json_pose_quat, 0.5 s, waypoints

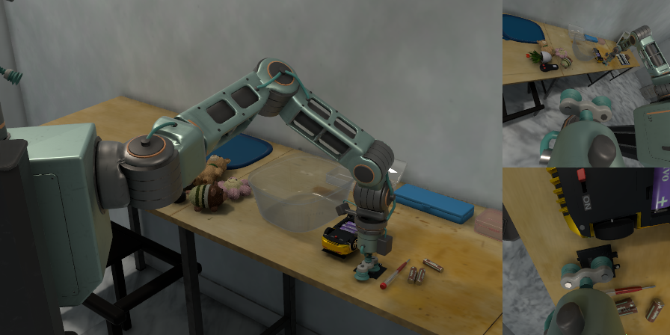R 277 -667 5, -8 6 -100, 75 -65 -10, 0. L 570 89 404, -9 -84 -53, -93 -12 35, 40. Camera -1006 -375 901, 90 -3 -44, -6 -100 -5
{"right": {"position": [0.277, -0.667, 0.005], "rotation": [0.043, -0.909, -0.415, 0.022], "gripper": 0.000}, "left": {"position": [0.570, 0.089, 0.404], "rotation": [0.420, 0.708, -0.512, 0.243], "gripper": 0.040}}

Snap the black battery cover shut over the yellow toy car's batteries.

{"right": {"position": [0.278, -0.667, 0.027], "rotation": [0.046, -0.909, -0.414, 0.023]}, "left": {"position": [0.570, 0.088, 0.404]}}
